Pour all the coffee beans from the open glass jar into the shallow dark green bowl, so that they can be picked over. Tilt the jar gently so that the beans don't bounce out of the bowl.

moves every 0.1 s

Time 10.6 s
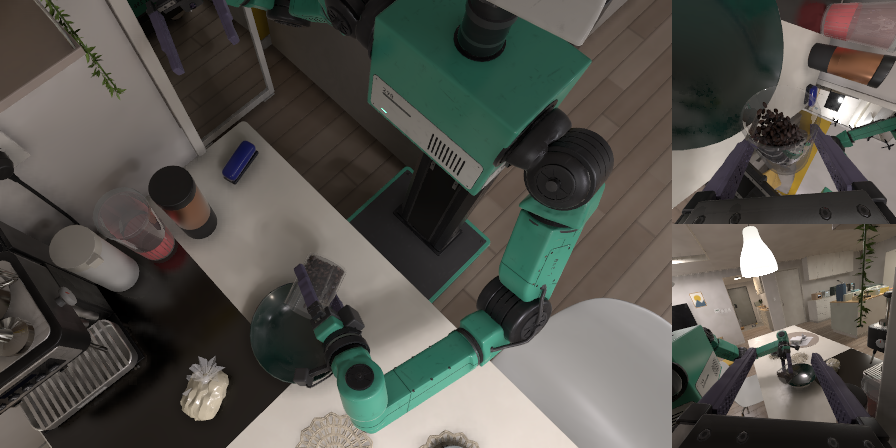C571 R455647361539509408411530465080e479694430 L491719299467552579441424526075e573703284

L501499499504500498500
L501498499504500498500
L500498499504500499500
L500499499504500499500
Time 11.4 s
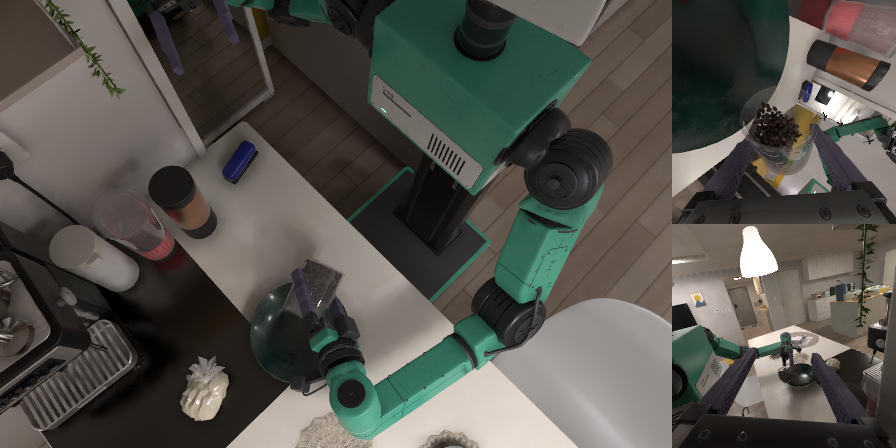C571 R455647361539509408411530465080e479694430 L490718297471543585436425517075e570701282

L501499498504500498500
L500498499504500498500
L500498499504500498500
L501498498504500498500
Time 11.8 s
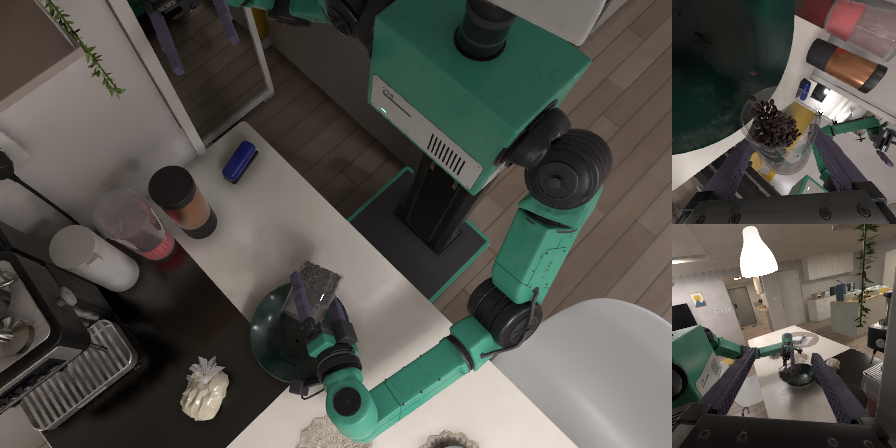C571 R455647361539509408411530465080e479694430 L490718297472539588434426512075e568700282

L501498498504500499500
L500498499504500499500
L500498499504500498500
L501498499504500498500e497496496
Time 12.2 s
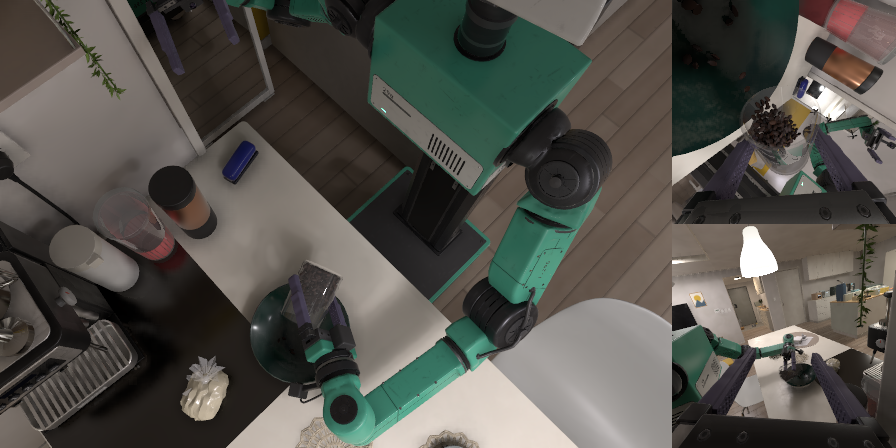C571 R455647361539509408411530465080e479694430 L490718296473534590432427508075e566700282

L501497499504499498500
L501497498505499498500
L501497499505500498500
L501497500504500498500
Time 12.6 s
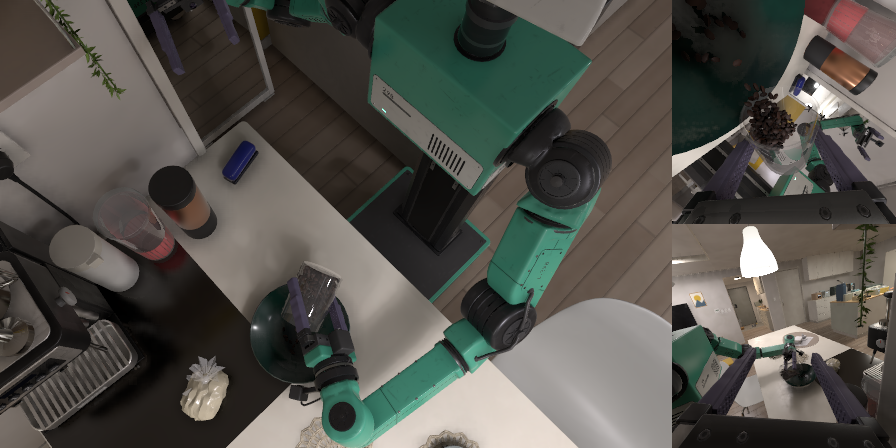C571 R455647361539509408411530465080e479694430 L489717295473529592430429502075e565699281

L501497500504500498500
L501497499504500498500
L501497499504500498500
L501496499504500499500
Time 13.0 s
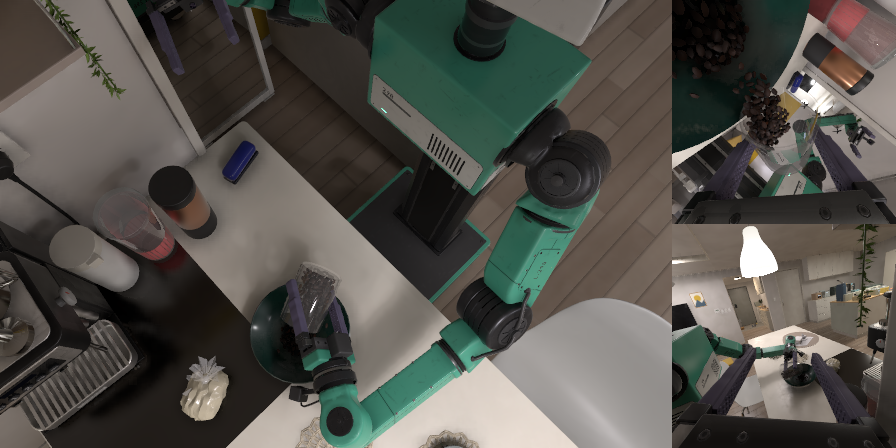C571 R455647361539509408411530465080e479694430 L489716295474524594428431498075e564698281

L501496499504500499500e496496497
L501496499504500498500e497495496
L501496499504500498500e496495497
L501496499504500498500e495497499
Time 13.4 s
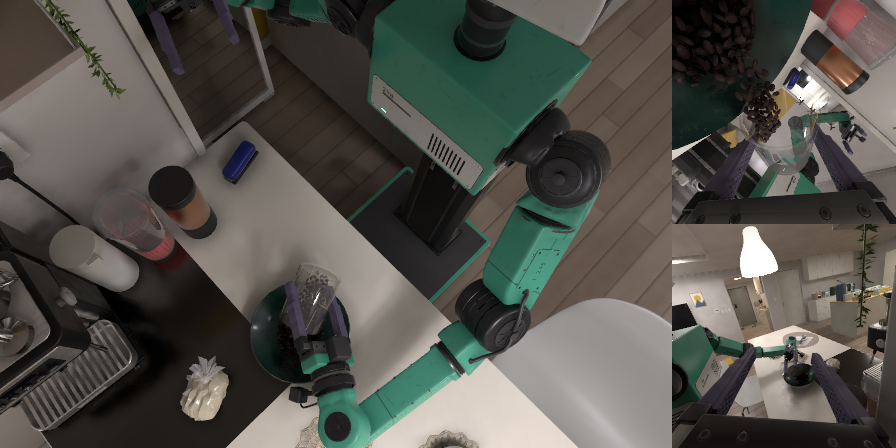C571 R455647361539509408411530465080e479694430 L489715294475519595426433494075e563697280

L501496500504500498500e495498500
L500496500504500498500e495498500
L500496499504500499500
L501496499503500499500
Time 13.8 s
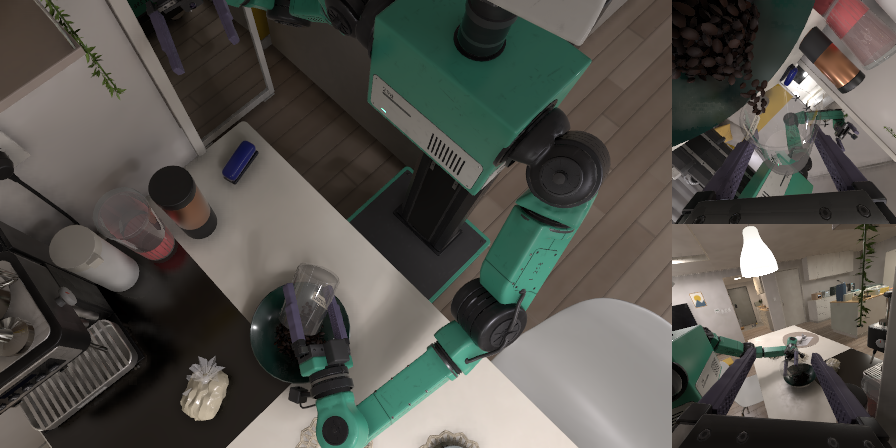C571 R455647361539509408411530465080e479694430 L489713294475514596425435490075e561696280

L502496500503500499500
L502497500502500499500
L501498500
L501498500
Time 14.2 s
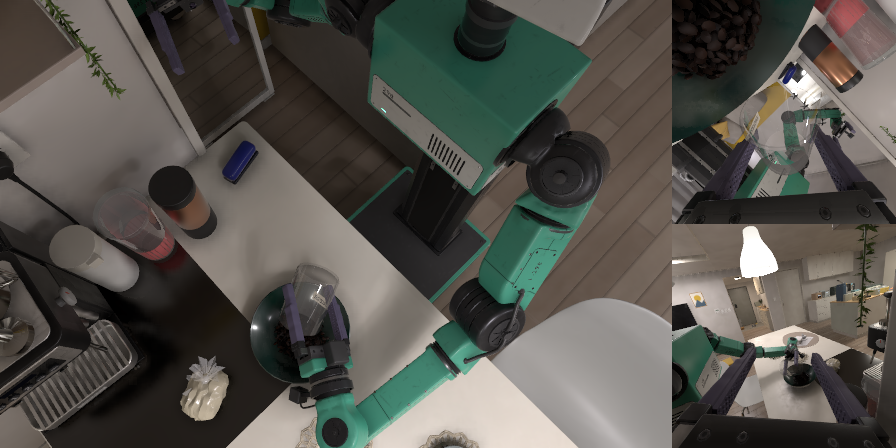C571 R455647361539509408411530465080e479694430 L489713294475512596424436489075e560696280

hold
hold
L502499500501500500500
hold
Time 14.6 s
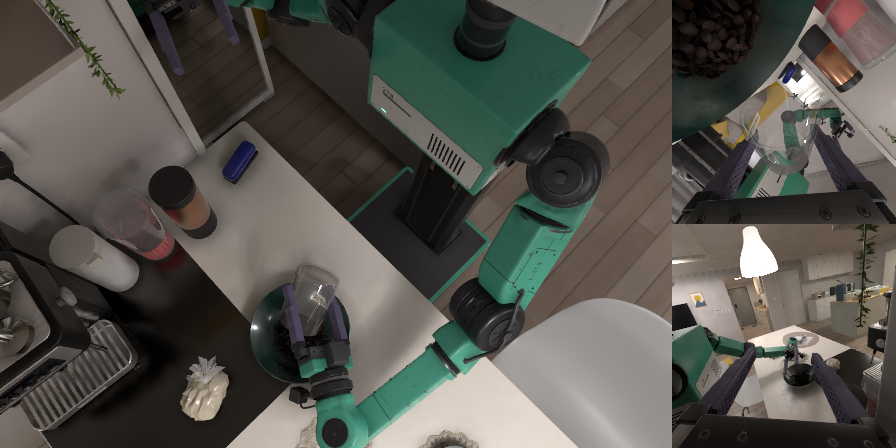C571 R455647361539509408411530465080e479694430 L489713294475512596424437488075e560696280

hold
L501499501498500501500
L500499502495501502500
L500499503491502505500
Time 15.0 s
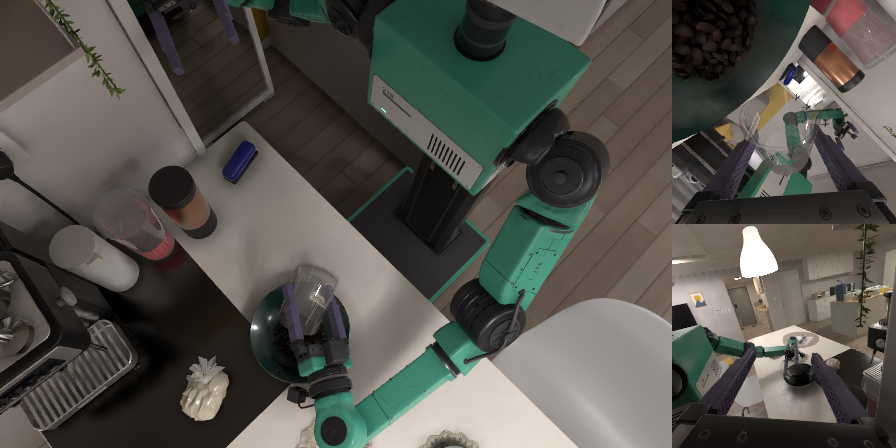C571 R455647361539509408411530465080e479694430 L488713294476516596425435492075e560696280

L499499504487503507500
L498498506485504508500
L497498507485504508500
L496498507485504509500
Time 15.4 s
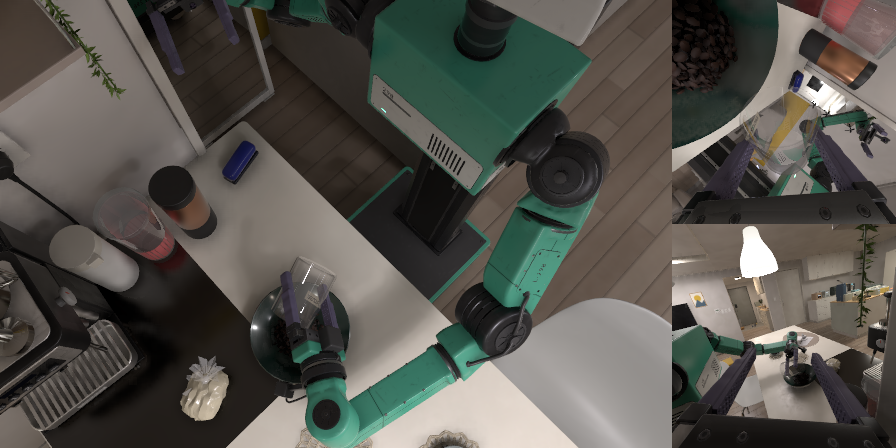C571 R455647361539509408411530465080e479694430 L487713297479534592433427512075e562695278

L496498508485504510500
L495498509485504510500
L494499510485504510500
L493499510485504510500
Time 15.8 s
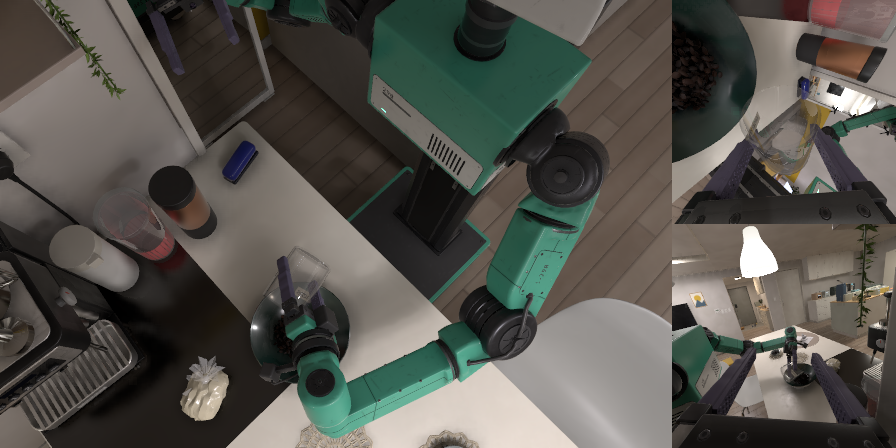C571 R455647361539509408411530465080e479694430 L484713301478551583445423533075e563694277

L492500511485504510500
L492500511485504510500
L492500511486504510500
L491500511486504511500
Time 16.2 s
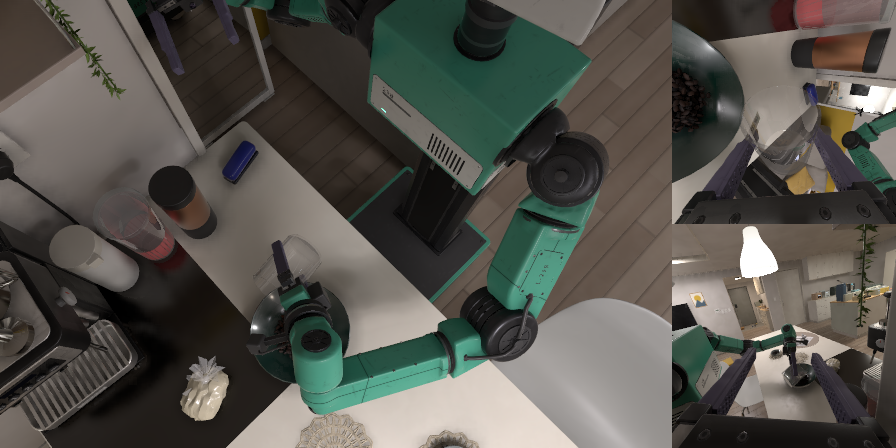C571 R455647361539509408411530465080e479694430 L479713305474565571459426553075e563693276

L491501512486504512500
L491502512486504512500
L491503512486504511500e498503503
L491502512487504512500
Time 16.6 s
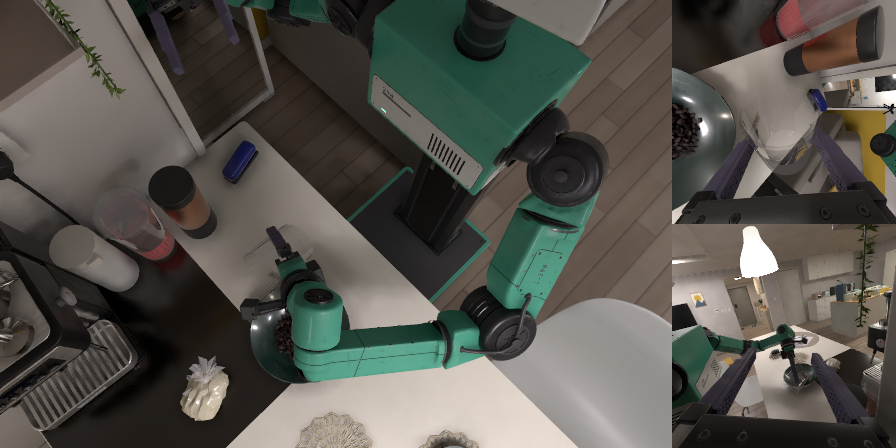C571 R455647361539509408411530465080e479694430 L475715311467574558475434571075e563693276

L491503512487504512500
L491504511487504512500
L491504510487504512500
L492505510487504513500
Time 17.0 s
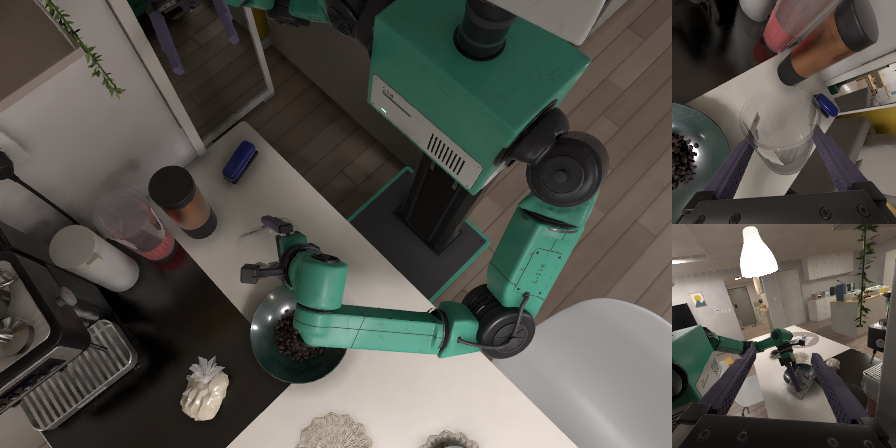C571 R455647361539509408411530465080e479694430 L470717315456578545490446584075e563694277

L492505509487504513500
L492506508488504513500
L493506508488505513500
L494506507488504514500
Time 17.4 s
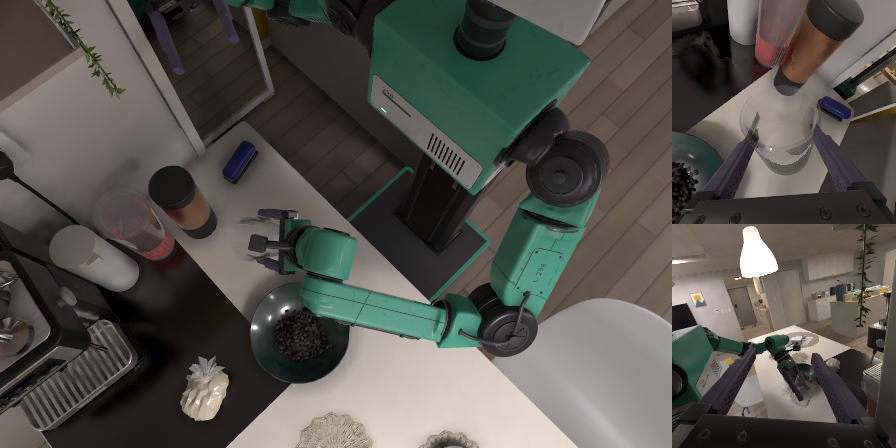C571 R455647361539509408411530465080e479694430 L466720319444576533505463593075e565696278

L494507507488504514500
L495507506489504514500
L496507505489504514500
L496508504489504514500
